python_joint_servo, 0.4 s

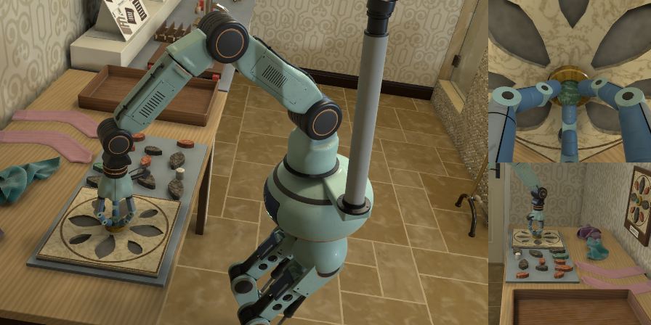R joints -12 39 92 -4 40 -76, 519 111 53, 1 -1 -100, 0 100 -1, 21, tips 0 -19 146, 16 9 146, -16 9 145. Torso joints 271. Base. Camera 503 1180 921, -24 -81 -53, -97 21 12
arm.servo_j([-0.206, 0.688, 1.608, -0.061, 0.701, -1.320])
arm.gripper.move(0.021)
arm.move_thumb(0.000, -0.019, 0.146)
arm.move_index(0.016, 0.009, 0.146)
arm.move_middle(-0.016, 0.009, 0.145)
torso.move(0.271)
base.move(0.000, 0.000, 0.000)

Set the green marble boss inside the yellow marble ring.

arm.servo_j([-0.208, 0.681, 1.617, -0.065, 0.690, -1.316])
arm.gripper.move(0.009)
arm.move_thumb(0.000, -0.020, 0.146)
arm.move_index(0.017, 0.010, 0.146)
arm.move_middle(-0.017, 0.010, 0.146)
